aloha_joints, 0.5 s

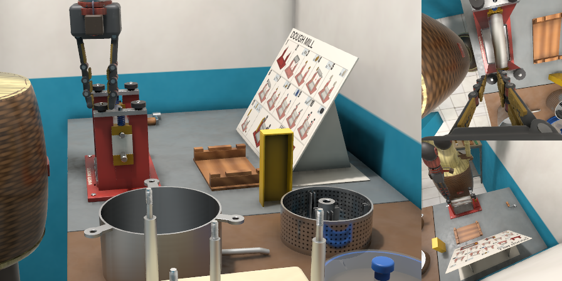R joints 20 -16 36 131 0 28 83, 306 -102 202, 0 0 -100, 97 -24 0, 27. Torso joints 262. Camera 126 -1412 523, 28 91 -30, 95 -30 -1
[0.357, -0.273, 0.635, 2.280, -0.004, 0.496, 1.455, 0.21, 0.262]

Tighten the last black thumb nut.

[0.360, -0.278, 0.637, 2.284, -0.004, 0.487, 1.737, 0.13, 0.262]
